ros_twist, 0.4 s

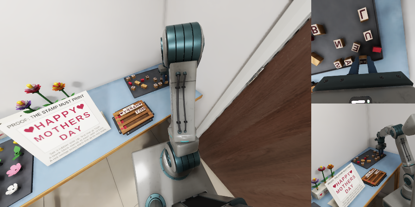R 553 -116 39, 0 1 -100, 2 -100 -1, 23. Camera -4 129 531, 59 -18 -79, -28 -96 0

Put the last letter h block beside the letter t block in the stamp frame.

twist: {linear: {x: -0.029, y: 0.035, z: 0.086}, angular: {x: 0.00, y: 0.00, z: 0.23}}
gripper: {position: 0.000}
